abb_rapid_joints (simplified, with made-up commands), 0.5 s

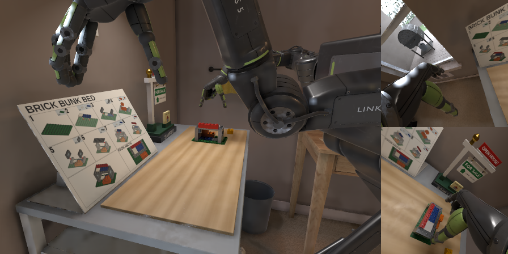R joints 70 115 -67 126 76 -59 43, 323 -498 186, 0 2 -100, 91 -41 -1, 70, tips 15 -13 122, 15 100 125, 6 43 68, -10 42 59, -22 40 54. L joints 75 -23 16 84 -31 -115 -13, 581 135 337, 0 0 -100, -100 0 0, 96, tips 15 12 123, 21 -106 124, 4 -106 125, -13 -107 122, -28 -104 102. Torso joints 343. Base. Camera 510 443 348, -9 -96 -27, -100 9 0
T_ROB_R: MoveAbsJ [69.5,115.3,-67.4,125.9,76.1,-59.2,43.4], v10, fine, tool0;
T_ROB_R: g_MoveTo 70.1;
T_ROB_R: Set_thumb [15.2,-13.3,122.3];
T_ROB_R: Set_index [15.2,100.2,125.4];
T_ROB_R: Set_middle [6.2,43.4,68.0];
T_ROB_R: Set_ring [-10.0,41.8,59.0];
T_ROB_R: Set_little [-21.5,39.8,54.2];
T_ROB_L: MoveAbsJ [75.3,-23.2,16.2,83.6,-31.3,-115.3,-13.4], v10, fine, tool0;
T_ROB_L: g_MoveTo 96.0;
T_ROB_L: Set_thumb [15.0,12.0,123.1];
T_ROB_L: Set_index [21.1,-105.6,124.2];
T_ROB_L: Set_middle [3.9,-106.2,125.3];
T_ROB_L: Set_ring [-12.6,-106.9,121.5];
T_ROB_L: Set_little [-28.2,-104.4,102.2];
Set_torso [342.7];
Set_base [0.0,0.0,0.0];

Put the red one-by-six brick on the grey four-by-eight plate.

T_ROB_R: MoveAbsJ [72.0,116.2,-62.8,124.5,81.7,-64.6,39.1], v80, fine, tool0;
T_ROB_R: g_MoveTo 70.0;
T_ROB_R: Set_thumb [15.2,-13.2,122.3];
T_ROB_R: Set_index [15.2,105.5,123.4];
T_ROB_R: Set_middle [6.2,43.4,73.5];
T_ROB_R: Set_ring [-9.9,41.0,64.3];
T_ROB_R: Set_little [-20.9,39.6,58.0];
T_ROB_L: MoveAbsJ [75.2,-23.2,16.1,83.7,-31.3,-115.3,-13.4], v10, fine, tool0;
Set_base [0.0,-0.1,0.0];
